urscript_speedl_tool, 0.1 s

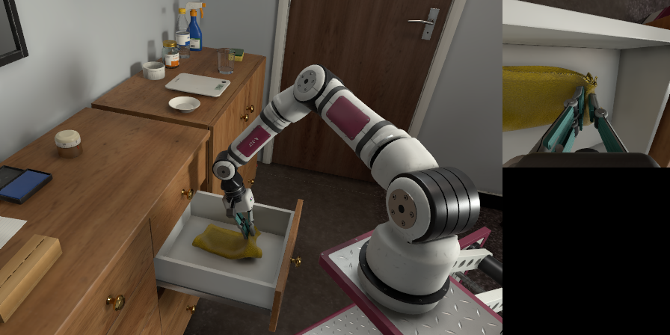R 52 842 889, 34 94 -10, 91 -35 -23, 7. Camera 1406, 4 56 83, 100 -7 0

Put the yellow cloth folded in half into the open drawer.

speedl(in_tool([-0.003, -0.020, 0.072, -0.11, 0.01, 0.01]), a=5)
rq_move(244)
